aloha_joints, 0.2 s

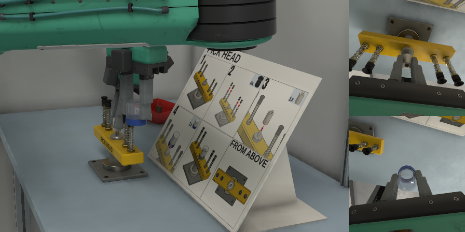R joints 95 31 -92 128 93 -88 -113, 405 -71 187, 1 0 -100, 49 -87 0, 35. L joints 74 39 -82 123 90 -95 90, 407 119 112, -21 -2 -98, 10 -100 0, 17. Torso joints 659. Base. Camera 173 -1055 460, 28 92 -27, 96 -29 2
[1.287, 0.680, -1.436, 2.147, 1.574, -1.659, 1.562, 0.15, 1.663, 0.547, -1.610, 2.233, 1.628, -1.530, -1.973, 0.32, 0.659, 0.000, 0.000, 0.000]

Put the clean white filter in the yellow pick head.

[1.276, 0.681, -1.443, 2.144, 1.559, -1.652, 1.557, 0.00, 1.663, 0.547, -1.610, 2.233, 1.628, -1.530, -1.973, 0.23, 0.659, 0.000, 0.000, 0.000]
